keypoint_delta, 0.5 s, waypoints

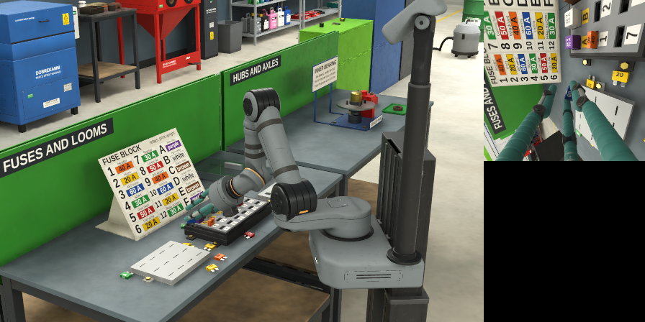R -166 935 2026, -69 60 40, 72 61 32, 34. Base. Camera 1875, 0 35 94, 100 0 0

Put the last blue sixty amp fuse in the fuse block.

R644556613489413527431369519 B500500500
